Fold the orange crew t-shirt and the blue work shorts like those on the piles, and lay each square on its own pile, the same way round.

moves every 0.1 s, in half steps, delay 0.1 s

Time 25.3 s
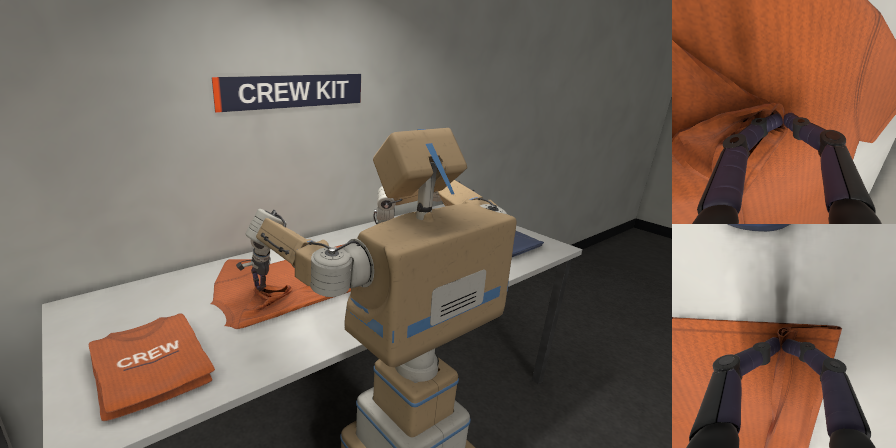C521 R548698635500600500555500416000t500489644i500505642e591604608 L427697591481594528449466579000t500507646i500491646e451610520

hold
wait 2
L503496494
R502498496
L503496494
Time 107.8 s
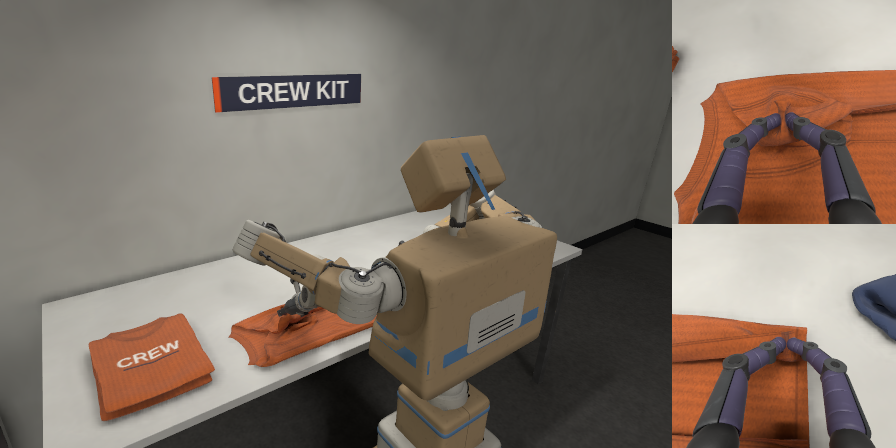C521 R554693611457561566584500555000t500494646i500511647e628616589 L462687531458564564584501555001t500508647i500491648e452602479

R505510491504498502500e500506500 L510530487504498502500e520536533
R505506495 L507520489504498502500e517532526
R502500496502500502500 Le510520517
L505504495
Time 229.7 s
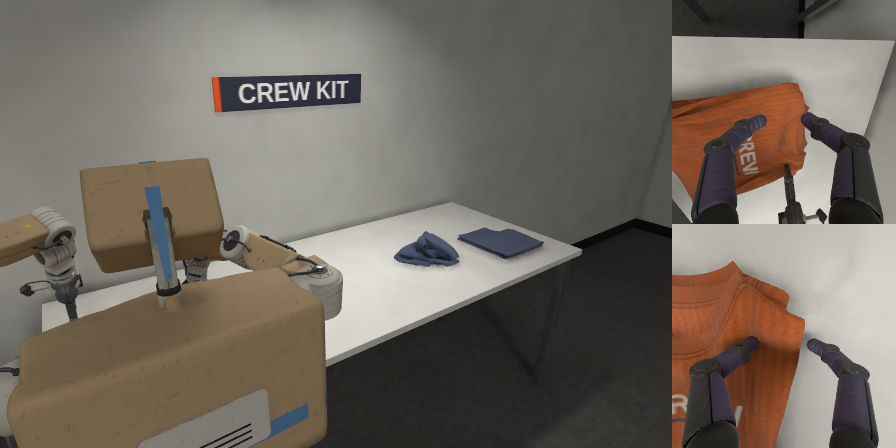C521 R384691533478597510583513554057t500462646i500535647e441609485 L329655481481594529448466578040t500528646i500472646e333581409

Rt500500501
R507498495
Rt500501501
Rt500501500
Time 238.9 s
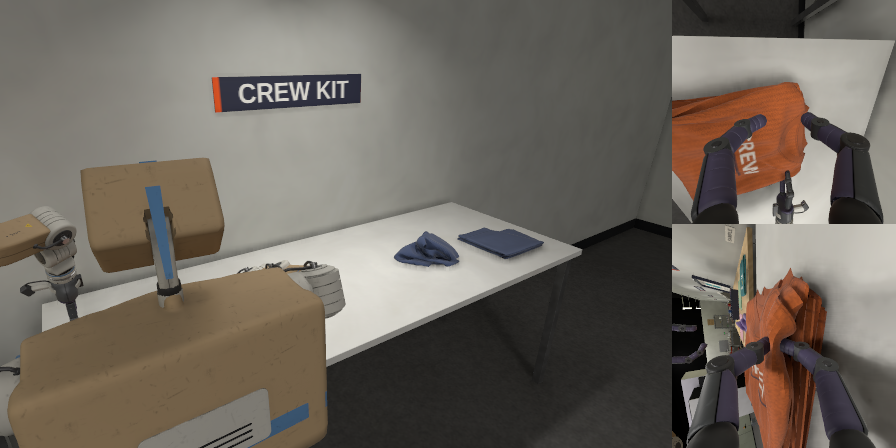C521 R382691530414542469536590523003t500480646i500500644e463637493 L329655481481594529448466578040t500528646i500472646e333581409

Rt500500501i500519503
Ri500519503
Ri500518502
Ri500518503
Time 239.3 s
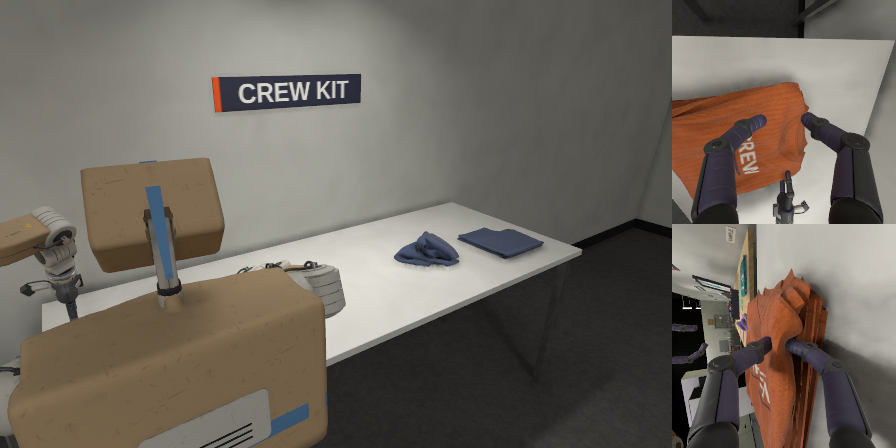C521 R382690530414541469535591523014t500480646i500510644e463637493 L329655481481594529448466578040t500528646i500472646e333581409

Ri500518503
Ri500518504
Ri500518504
Ri500518504
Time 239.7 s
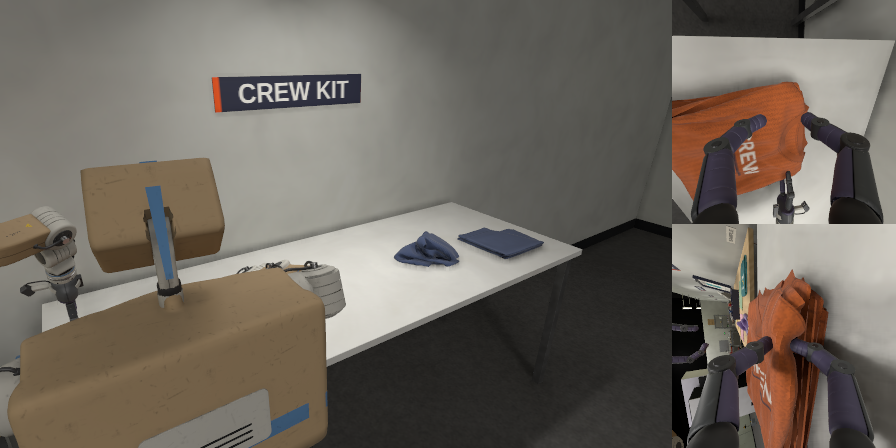C521 R382690530414541469535591524019t500480647i500515644e463637494 L329655481481594529448466578040t500528646i500472646e333581409

Ri500518504
Ri500519505
R503500490500500498500i500519505
Ri500519505
Ri500519505
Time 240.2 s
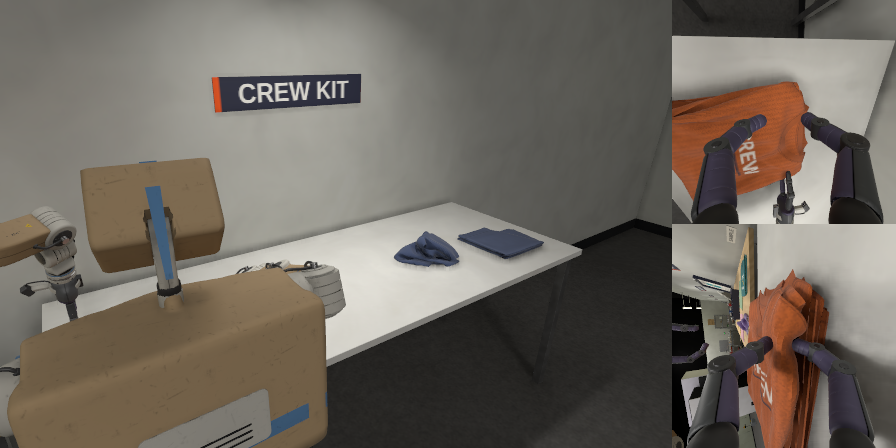C521 R382690530414542469535590524021t500480647i500517645e463636494 L329655481481594529448466578040t500528646i500472646e333581409

hold
R511502493
R519502494i500518504
R530500500
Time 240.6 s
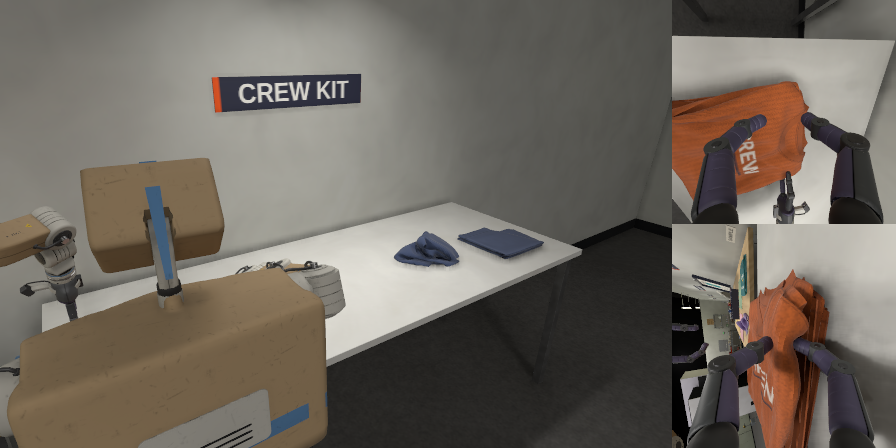C521 R382689530414542469536590524022t500480647i500518647e464636494 L329655481481594529448466578040t500528646i500472646e334581409

R542494503i500519503
R540486505502500496500i500512501
R535478508507500489500i500491498
R529472507510498481500i500485497
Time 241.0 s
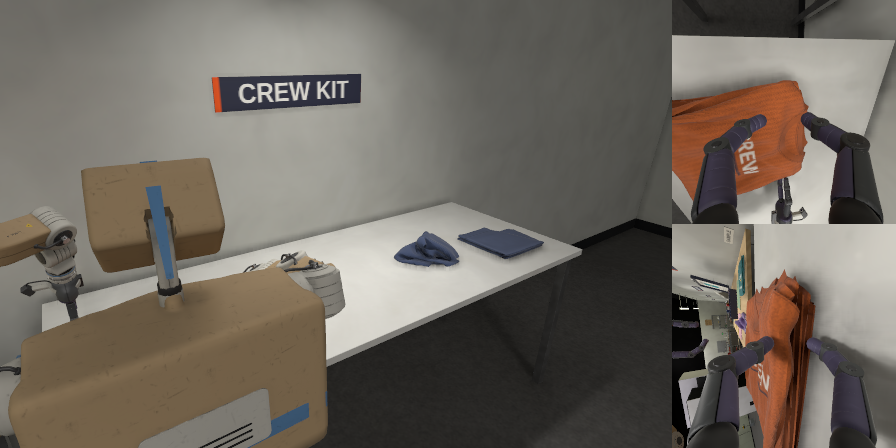C521 R389689532415544470538589524040t500480647i500536650e474632499 L329655482481594529448466578040t500528646i500472646e333581409

R525466507515498474500i500485497
R521464507517498472500
R518466504517500474500
R512468501513500477500
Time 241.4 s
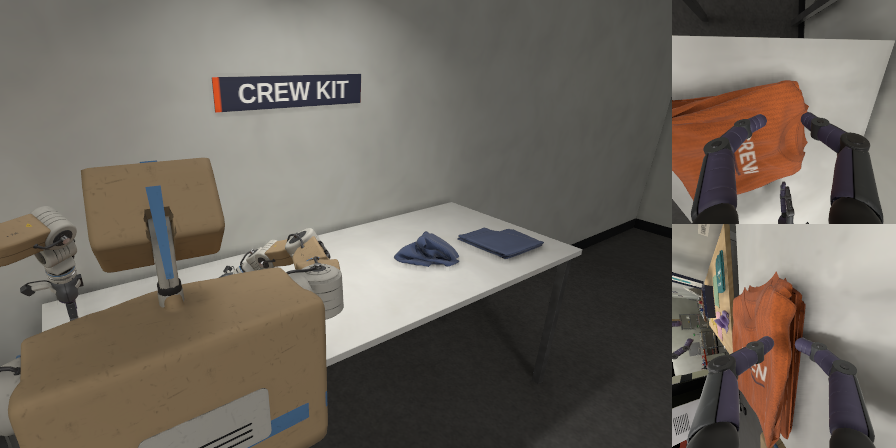C521 R394684534424560475552579534024t500480647i500521647e480619504 L329655481481594529448466578040t500528646i500472646e333581409

R508472501510500483500i500499500
R504480498507498489500
hold
hold
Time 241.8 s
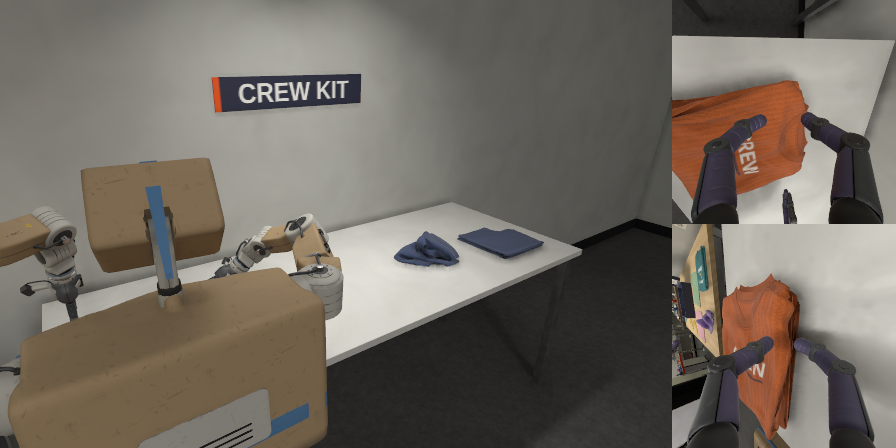C521 R396680535431569479559571539023t500480647i500520647e481609505 L329655481481594529448466578040t500528646i500472646e333581409

R500496496
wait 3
R496496498
hold
R496496496
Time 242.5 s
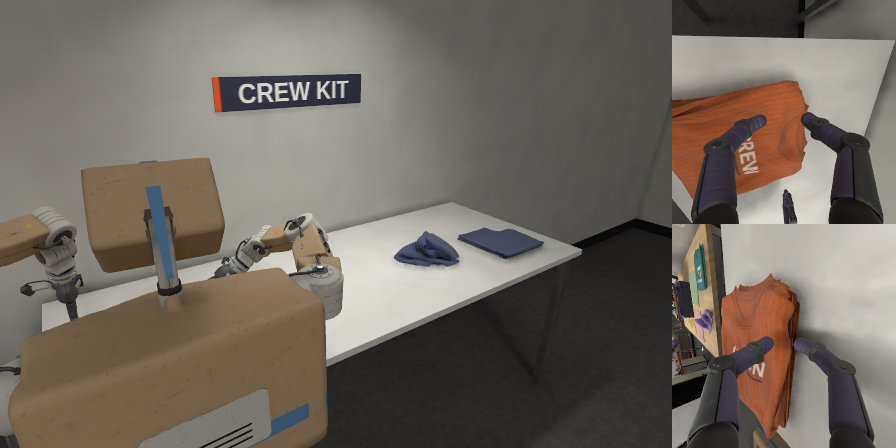C521 R395679535431569479559570539023t500480647i500519647e480608505 L329655481481594529448466578040t500528646i500472646e333581409

hold
hold
hold
R499488492505502495500t500492499i500508500
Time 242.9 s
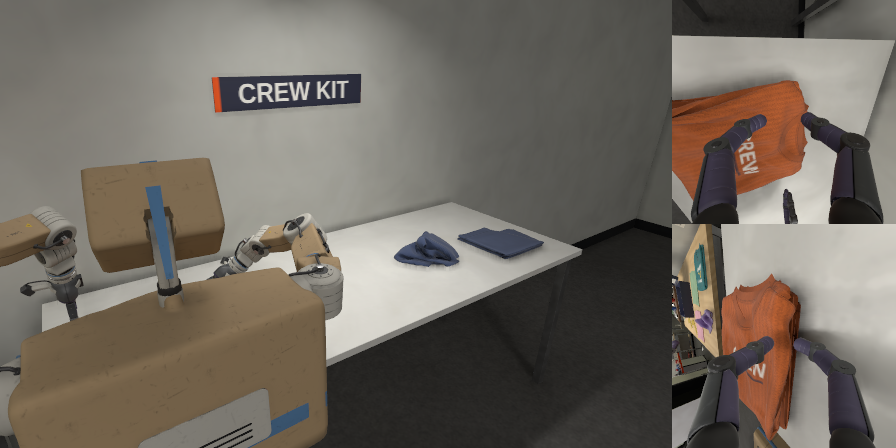C521 R395679535431569479559571539023t500480647i500519647e480608505 L329655481481594529448466578040t500528646i500472646e333581409

R500478486511502489500
R498468480518502484500
R499464476522502480500t500497500
R497460473525504477500e489446491
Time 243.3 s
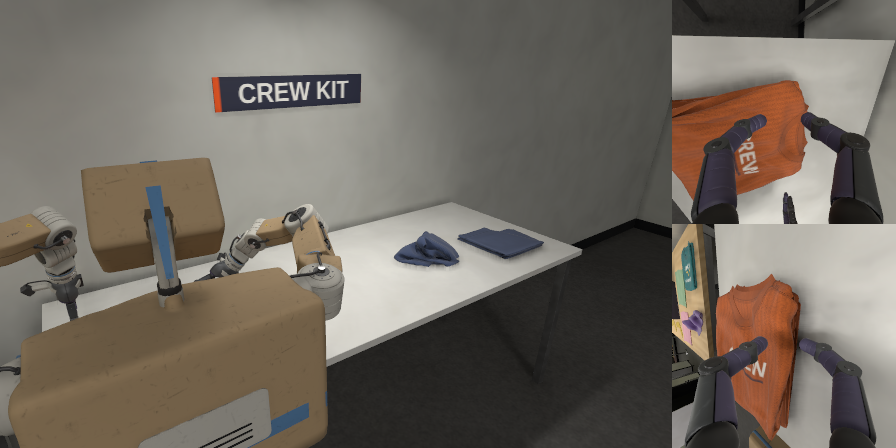C521 R395675533436576487565562544038t500472646i500527647e481602504 L329655481481594529448466578040t500528646i500472646e333581409

R497460473527504477500i500501500
R497460475527504477500
R497458473527502477500e464448480
R497462473525504477500e458454477
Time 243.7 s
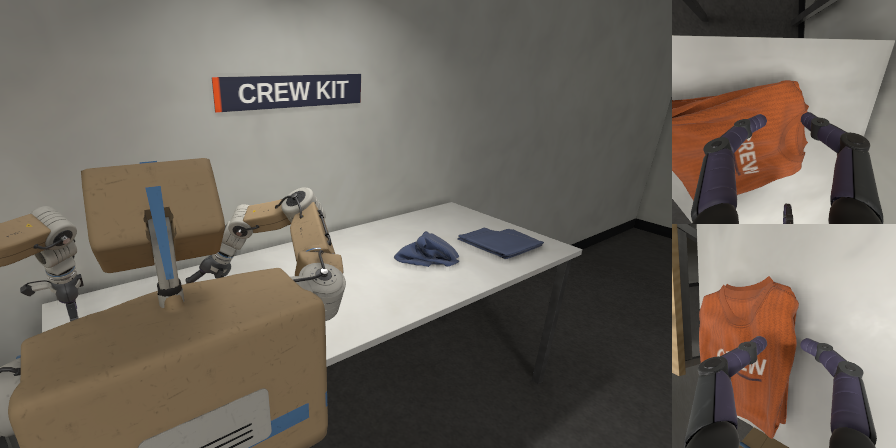C521 R394668529449586504575542551039t500472646i500528647e479590502 L329655481481594529448466578040t500528646i500472646e333581409

R497460475525504477500e453454472
R497460475525504477500e445456467
R497462475525504477500
R497464475523504478500
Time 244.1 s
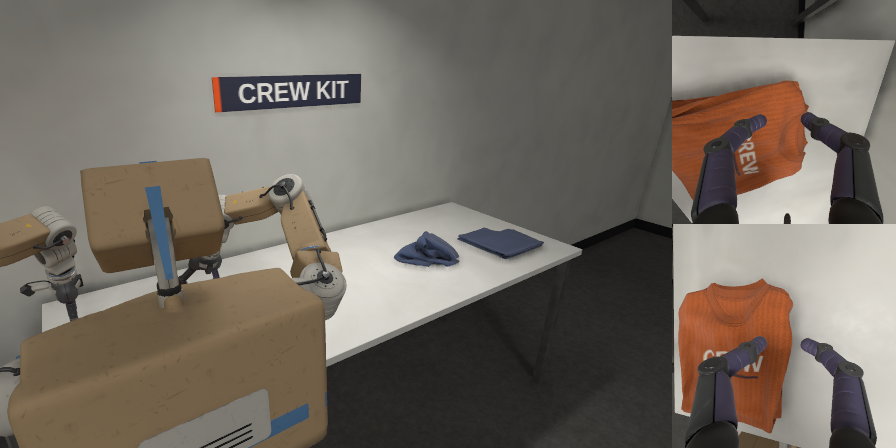C521 R394661525463591521581520555040t500472646i500528647e472580497 L329655481481594529448466578040t500528646i500472646e333581409

R496468479520502480500
R498474482516502484500
R499482488513502489500
R501490492
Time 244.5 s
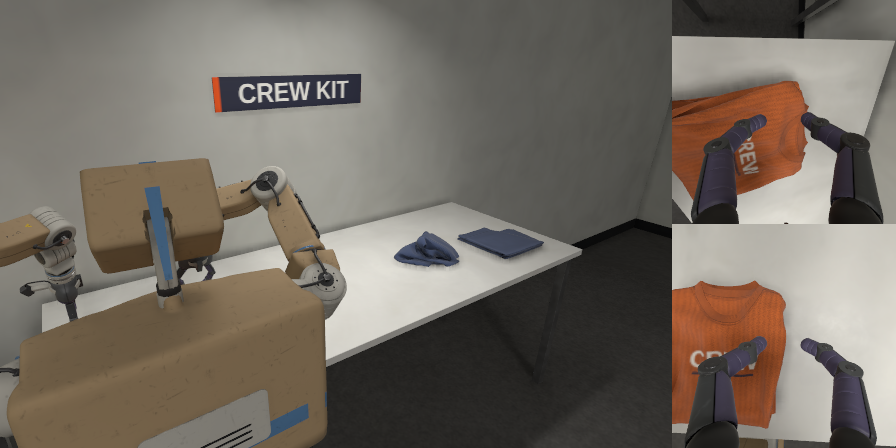C521 R394655522475591534584503555040t500472646i500528647e463573490 L329655481481594529448466578040t500528646i500472646e334581409

R502496496502500498500
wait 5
R502498498
hold
hold
R500502496498500498500t500493500i500507500 L500502498500508502500t500509500i500491500
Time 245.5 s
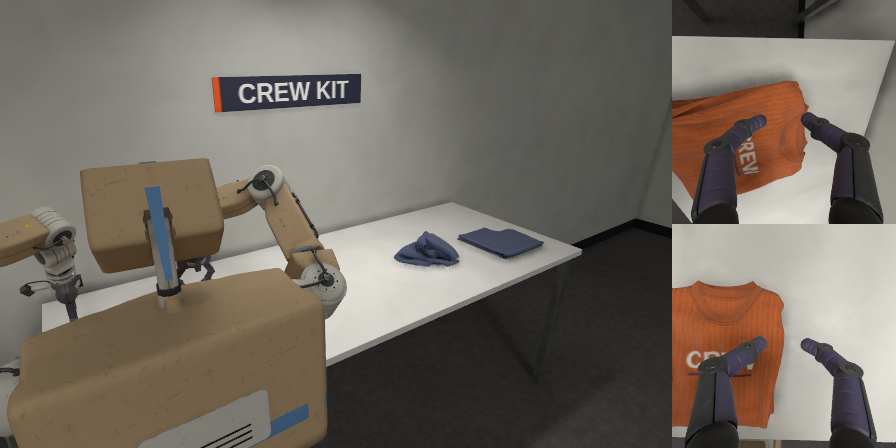C521 R394655521477591535584500555040t500472646i500528647e461572488 L329655481481594529448466578040t500528646i500472646e333581409

R500506496 L500506500498516504500
R501512494498500498500 L500510502495524507500t500508500
R501514494496500498500 L500514502493528509500
R501516494496500498500 L498516502493532509500
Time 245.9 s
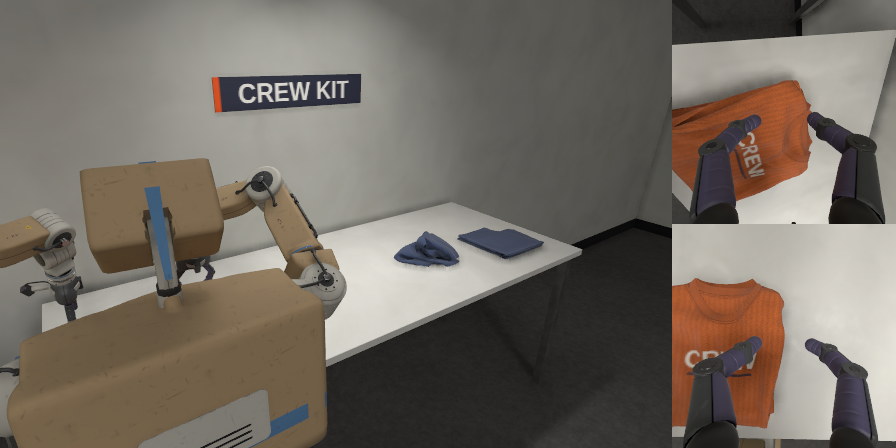C521 R394657521478591534584500555052t500465646i500534647e460573488 L329657482482594529457466584056t500536646i500464647e334582409

R501516494496500498500i500501500 L498516504495532509500
R501516494496500498500 L498516504495534509500
R501516494496500498500 L500516504495534509500
R501514494496500498500 L500516502493532509500
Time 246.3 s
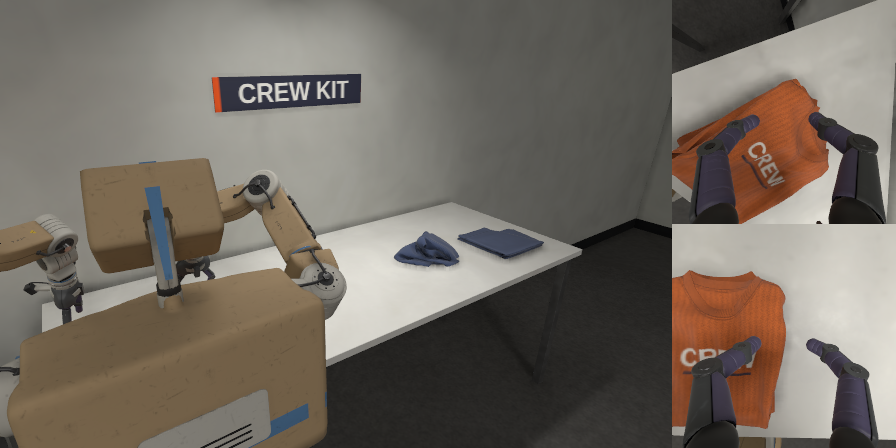C521 R394660520480593532584500555053t500465646i500535647e458575488 L328661483482594528480468593058t500537646i500463646e334583410

R501516492496500498500 L500516502493532509500
R501516492496500498500 L498514502493532509500
R501516494494500497500 L500514504495532509500
R501514494 L498516504495532509500
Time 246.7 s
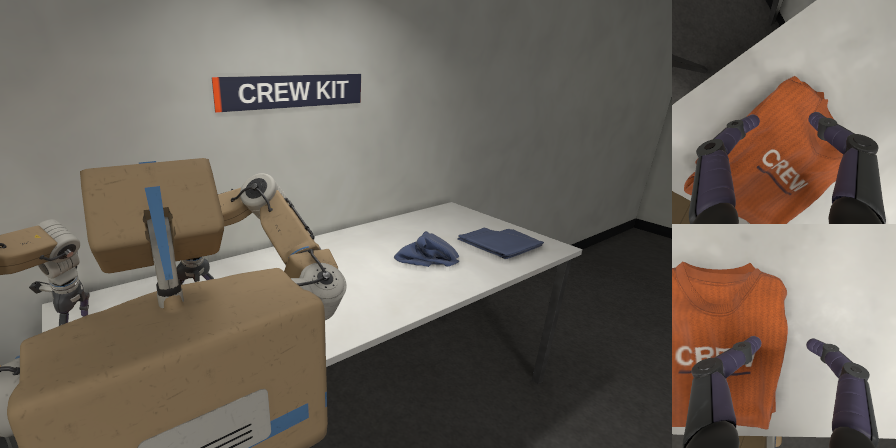C521 R393664519481594529584500555053t500465646i500535647e457577489 L328664484483595528504473596058t500537646i500463646e336585412

R501516494496500498500 L500516504495534509500
R501516492496500498500 L498516504493534509500
R501516494496500498500 L498516502493532509500
R501516494496500498500 L500516502495532509500
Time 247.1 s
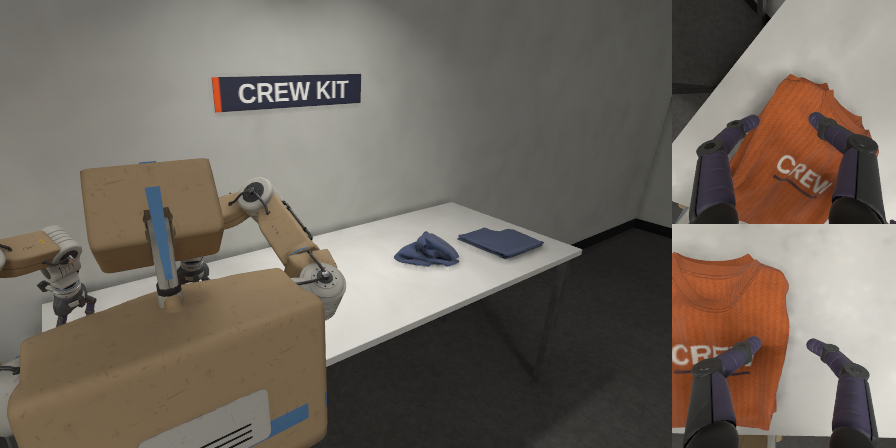C521 R393668518483595526584500555053t500465646i500535647e455580489 L327668486483595527528478594058t500537646i500463646e337586413

R501516494496500498500 L500514502495532509500
R501516492496500498500 L500516504495532509500
R501514494496500498500 L498516504493532509500e509526513
R501516494496500498500e486526502 L498516504493534509500e507528513
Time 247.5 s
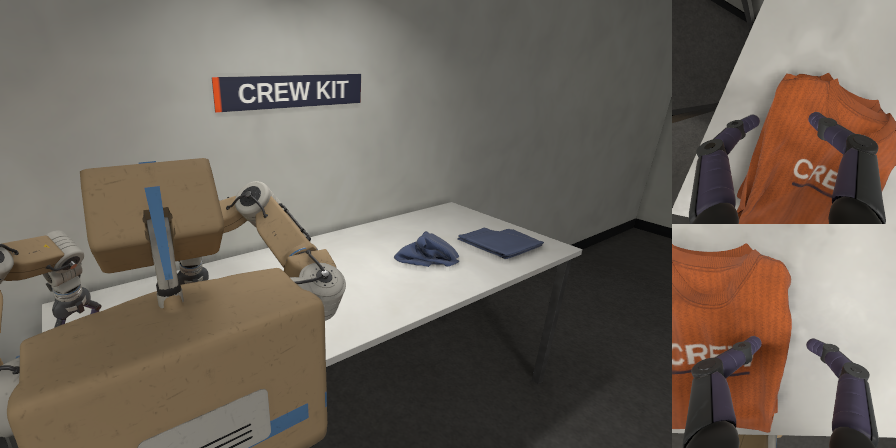C521 R393672517485596523584500555053t500465646i500535647e453582489 L326672487483595527549485586058t500537646i500463646e338588415

R501516494496500498500e488528503 L498514504495532509500e507524513
R501516492494500497500e486526500 L498516502495532509500e509520511
R501516492496500498500 L500516502493532509500e509526511
R501514494496500498500 L500514502495530507500
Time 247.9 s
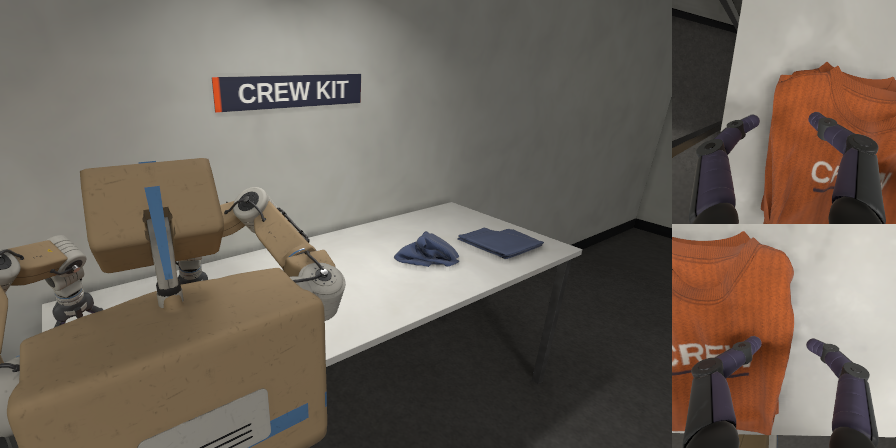C521 R393676517487597520584500555053t500465646i500535647e452586490 L326676488483595526569492572058t500537646i500463646e339592416

R501512494 L500512502495526507500
R501510494498500498500 L500510500495522505500
R502506496498500498500 L500504500498516504500
hold
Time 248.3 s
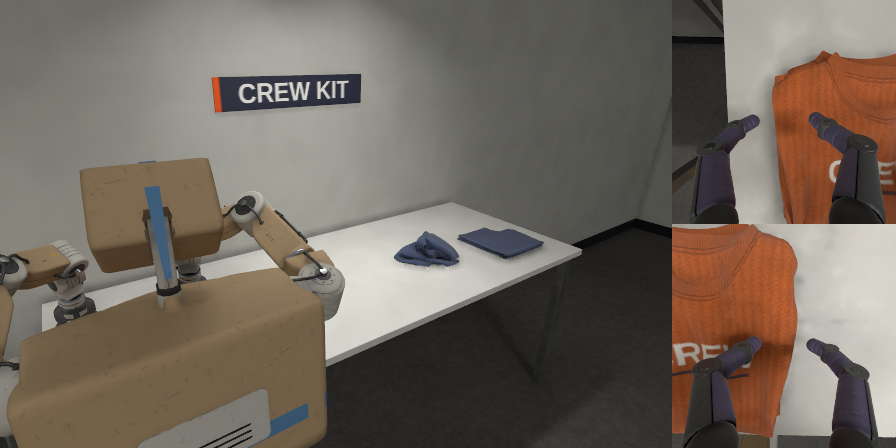C521 R392679516489598518584500555053t500465646i500535647e450588489 L325679489483595526582499558058t500537646i500463646e341594418

L500498496500502502500
L502498496
hold
hold
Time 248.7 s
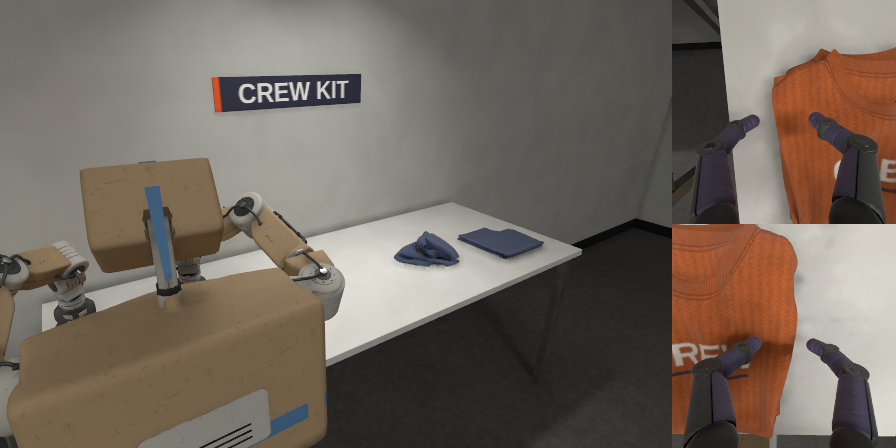C521 R393679516489598517584499555053t500465646i500535647e450589489 L325679489483595526584500555058t500537646i500463646e341595418

R500502498 L500502496
R500510498 L500510498
R500518500 L500518500e505530509
R500522502 L500522500e507538509
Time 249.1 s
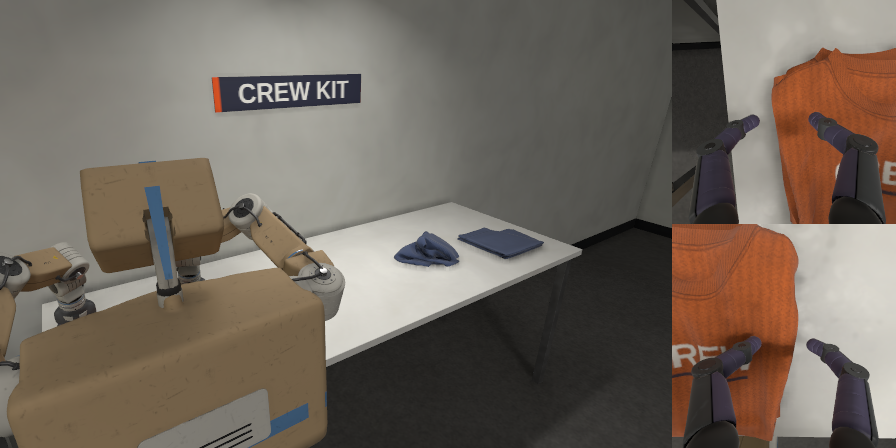C521 R392681516489598517584499555053t500465646i500535647e449590489 L325681489483595526584500555058t500537646i500463646e341595418

R500522502 L500524500
R498520502500500502500 L500522500
R500520502 L498522498
R500518502 L500520498
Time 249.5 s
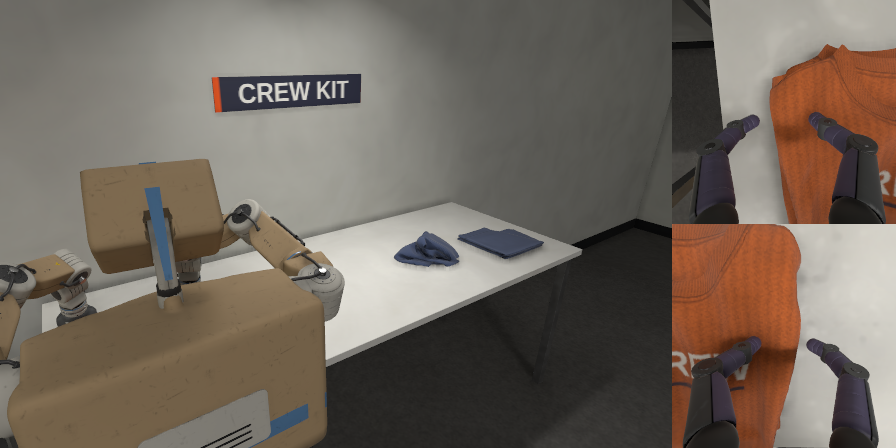C521 R391686517489598517584500555053t500465646i500535647e448593489 L325687490483595526584500555058t500537646i500463646e342601420

R500514500e494526501 L500514498
R500510498e498526504 L500510498
R502504498
hold
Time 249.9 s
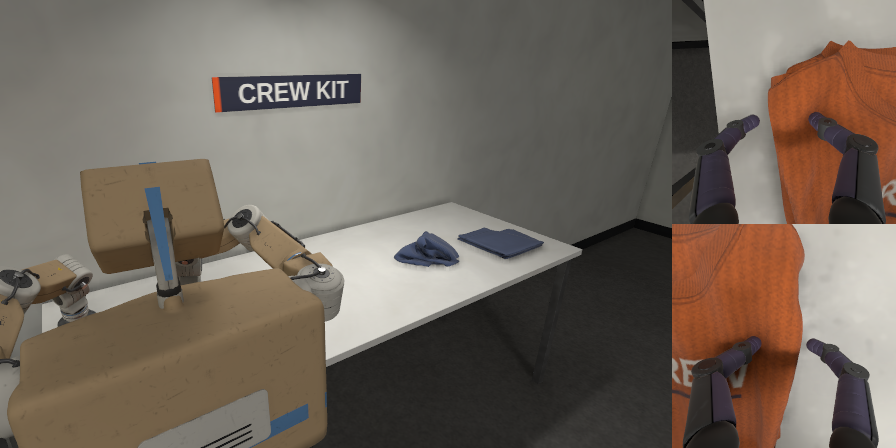C521 R391689517488598517584500555053t500465646i500535647e448597490 L324690491483595526584500555058t500537646i500463646e343604420

hold
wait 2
Rt500499500
R502498498502500498500 L501502494505498495500
R502498496507500493500 L501506492512498483500
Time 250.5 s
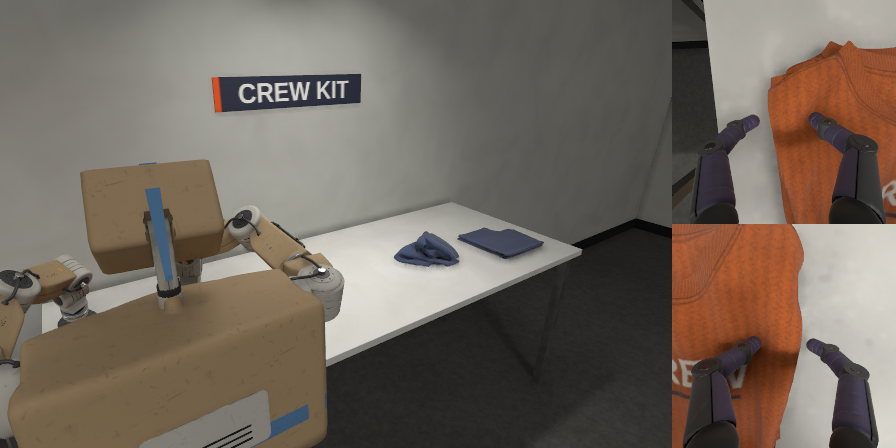C521 R391689517488598517584500555054t500465646i500535647e448598490 L324690491483595526584500555058t500537646i500463646e343604420

R500496496509500489500 L497508492517500476500
R498494496510500487500 L497508494517500474500t500501501
R498494496507500489500t500500501 L498506496512500479500
L502502496
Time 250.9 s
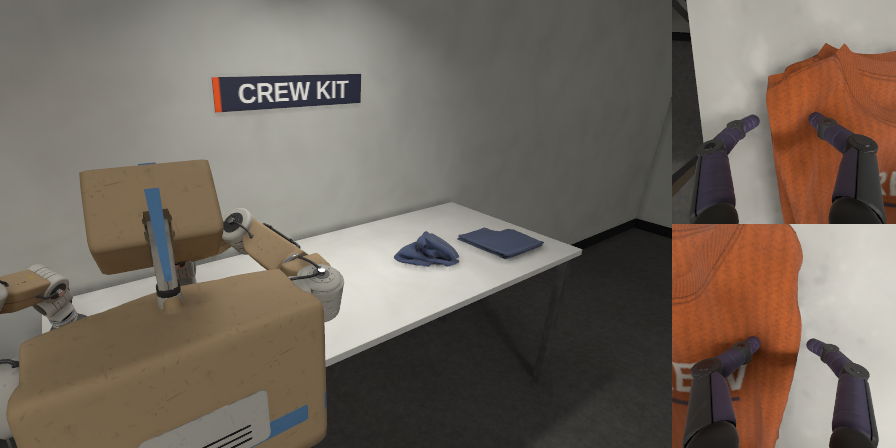C521 R391689517495597522583491555054t500464646i500535647e443598486 L324692490498593536582481555058t500538646i500463646e332605414

hold
hold
Rt500499500 Lt500501500
Rt500503500i500498500 Lt500498500i500502500
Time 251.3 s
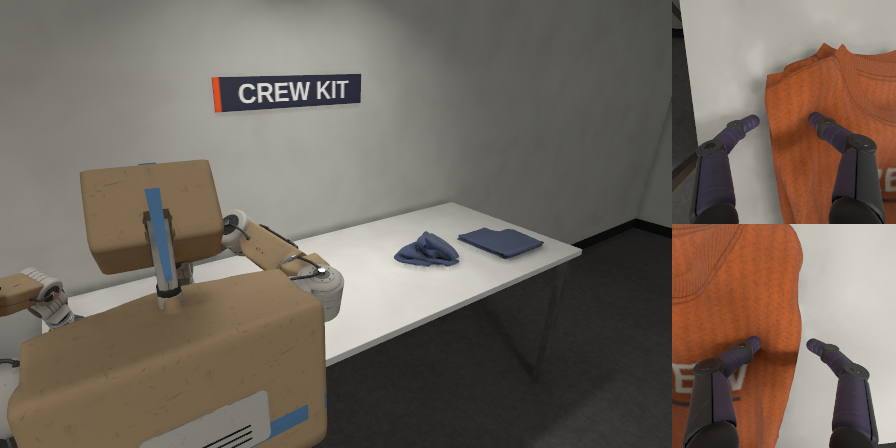C521 R391689517497597523583489555054t500465646i500535647e441598484 L324692490501593537581478554058t500537647i500463646e329606412

Rt500505500i500495500 L504498498505500495500t500495499i500505500
R504500496498502502500t500506500 L506500501507502489500t500495500
R502502496495502505500t500506500i500495500 L506502501510502485500t500495500i500505500
R502504496493500511500t500506500i500495500 L508502501510500485500t500495500i500505500
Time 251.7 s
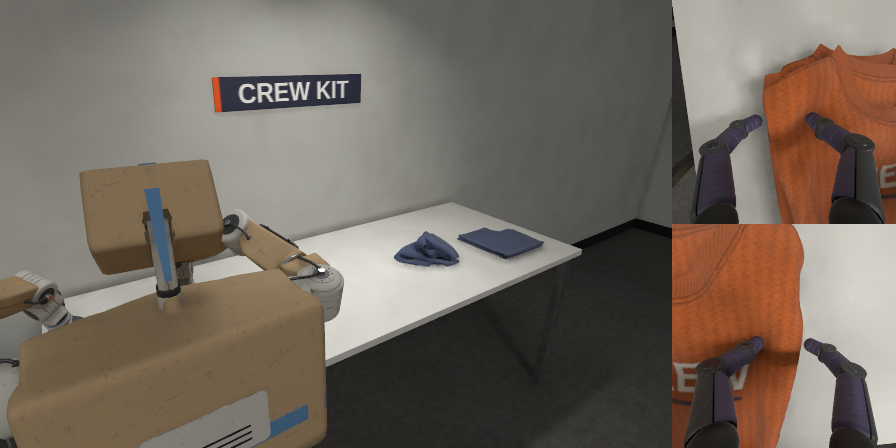C521 R391689517496597522584491554046t500469647i500531647e441598485 L325692491506591540580472553050t500533646i500467646e328607411

R502506498488500519500t500506500i500495500 L506502499510500487500t500495500i500505500
R504508498483500526500t500506500i500495500 L506500501507500489500t500495500i500505500
R504508498481500528500t500506500i500495500 L508498501505500493500t500495500i500505500
R502506498483500526500t500506500i500495500 L510496501t500495500i500505500
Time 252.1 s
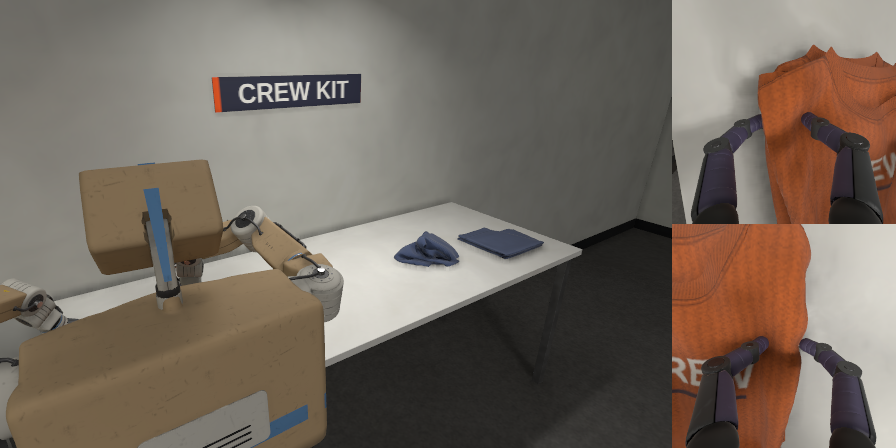C521 R390690516482597513584508554035t500474647i500526647e449598491 L326693492514588546577461551039t500528646i500472647e324609407

R500504496488500519500t500507499i500495500 L508494501500500504500t500495500i500505500
R498502496t500507499i500495500 L508492501495500509500t500495500i500505500
R499498494500500500500t500507499i500495500 L508492501490500513500t500495500i500505500
R497496494505500493500i500494500 L510490503488500519500t500495500i500505500
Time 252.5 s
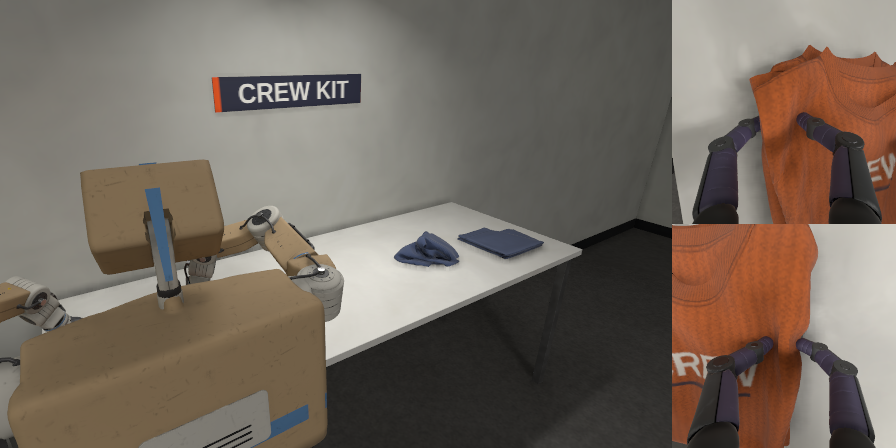C521 R389691516472596507582520553025t500480646i500521647e458600497 L327692492511589544578465551029t500523646i500477647e325609408

R499496494507500489500t500506500i500494500 L508490503488500521500t500494500i500505500
R498496496507500489500t500506500i500493500 L508492501486500520500t500494500i500506500
R500498496505500493500i500492499 L506494499488500519500t500494500i500506500
R502498496503500494500t500501499i500492499 L504494498490500517500t500493499i500507499
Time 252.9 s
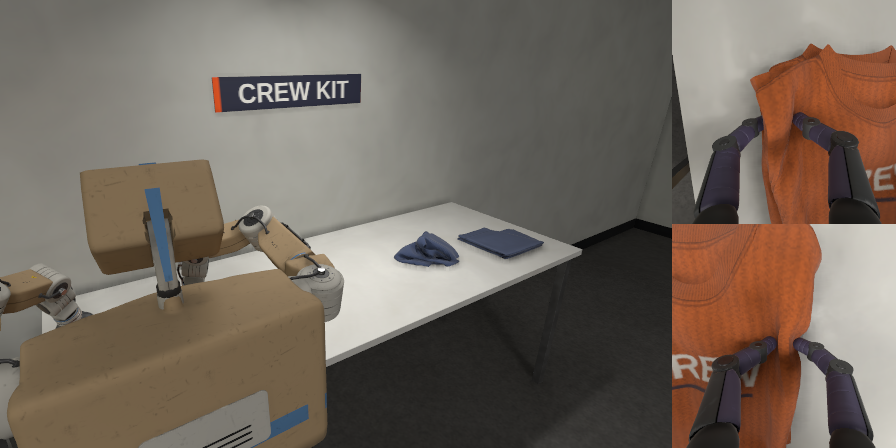C521 R388690515478597511583513554018t500484647i500518648e453599494 L328691493499593536582480554021t500518647i500480647e333606414

R502498498503500494500i500491499 L502496498492500515500t500493499i500507499
R502500498505500495500i500492499 L502496496493500511500t500498499i500507499
Ri500492499
Ri500492498 L500498496498498504500i500507499
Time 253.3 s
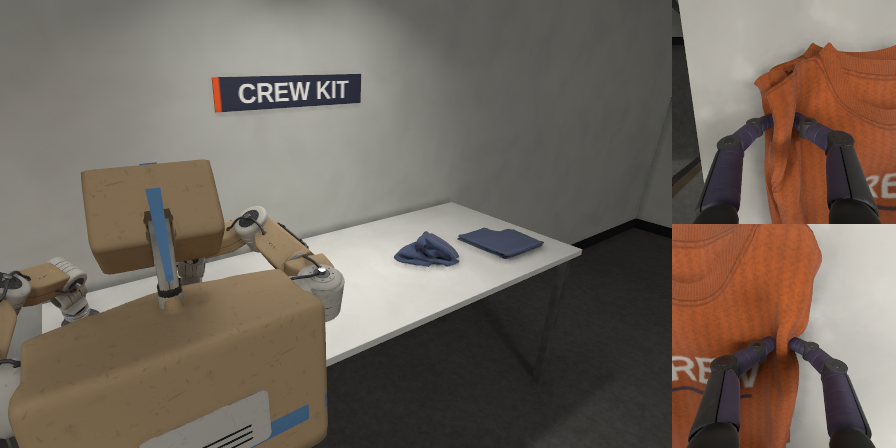C521 R388690515481597513584509554014t500482647i500513648e451599492 L328690493491595531584490554014t500516647i500485647e339605418

Ri500491498 Li500507499
Rt500510497i500486494
Rt500520491i500472484 Li500507499
Rt500530484i500461472 Li500507499
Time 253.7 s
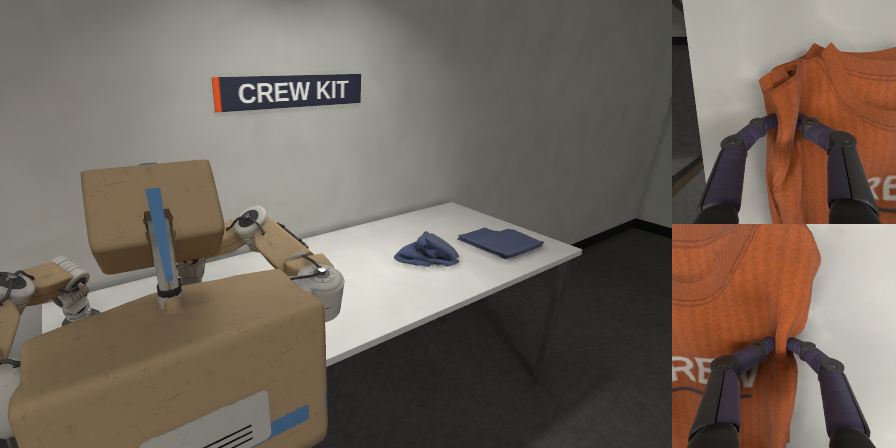C521 R388690515481597513584509554008t500483646i500508647e451599492 L328690493490595530583491555012t500517647i500488648e341605419

Rt500529484i500462472 Lt500490496i500513494
Rt500527485i500463473 Lt500479491i500528484
Lt500470484i500539472
Lt500471484i500538473
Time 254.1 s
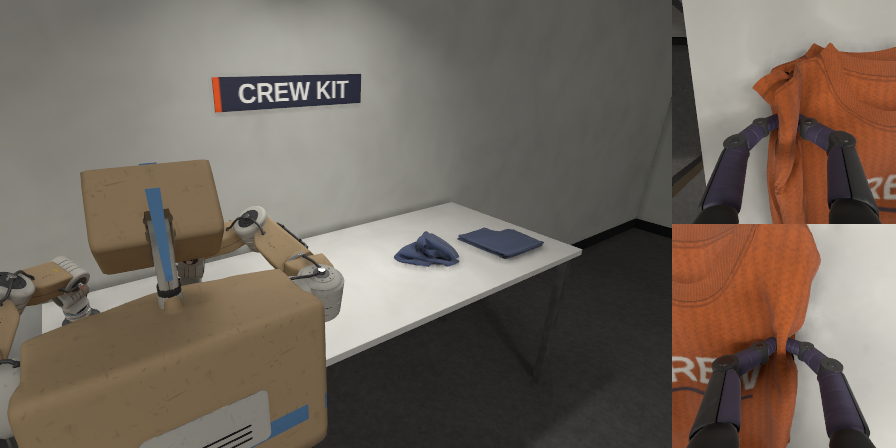C521 R388690515481597513584509554003t500486645i500506646e450599492 L328690493490595531583491555006t500515646i500492646e341605419

hold
Li500537474
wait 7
R502498498495498505500 L499500494500500498500
R504498498491498511500
R504500498486500518500 L500498496502500496500
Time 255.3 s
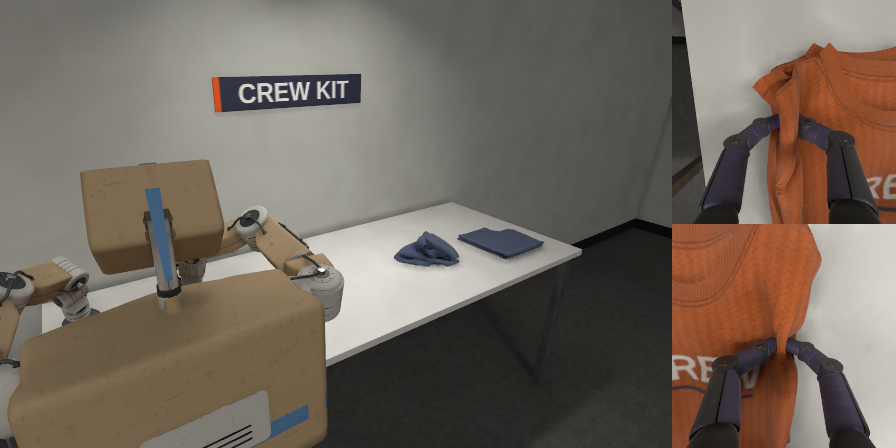C521 R388690515479597511583512554003t500486645i500506646e451599493 L328690493491595531583490555004t500514645i500493646e340605419

R504498498483500526500 L500498496502500496500
R504498498483500528500 L498498496502500496500
R504498498480500530500i500464474 L498498496504500496500
R504498498480500530500 L498498496505500495500
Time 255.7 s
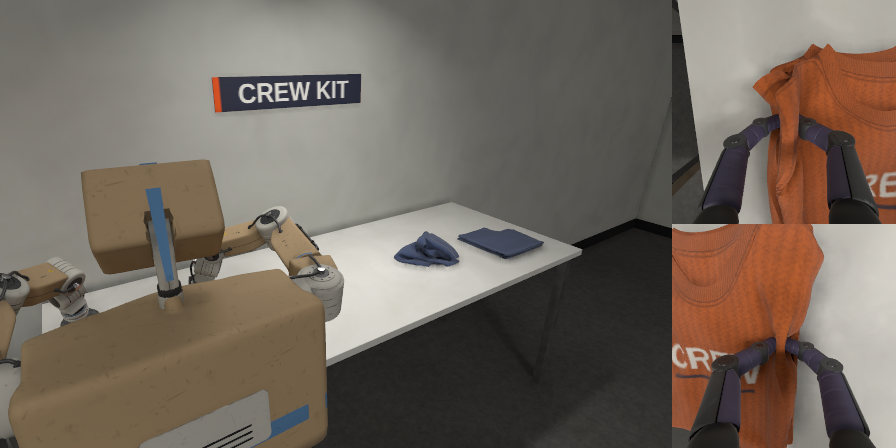C521 R389690515463593500579532552003t500486645i500505645e462601499 L328690494493594532583488554004t500514645i500493646e339605418

R504498500481498528500 L499498494503500494500
R504498500481498528500 L500498496503500494500
R504498500480500530500 L500498496505500495500
R504498498480500530500 L499498494505500493500
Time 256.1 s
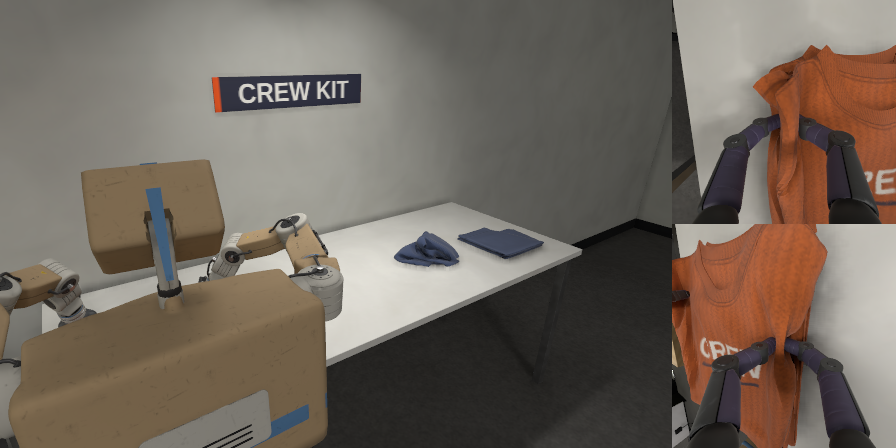C521 R389690515445583488571553546003t500486645i500505645e474607504 L328690494497594535582483554004t500514645i500493645e336605417

R504498498482500530500 L499498494505500493500
R504500498482500530500 L499498494507500491500
R504500500481500528500 L500498496507500491500
R504500500481500528500 L497498494507500491500
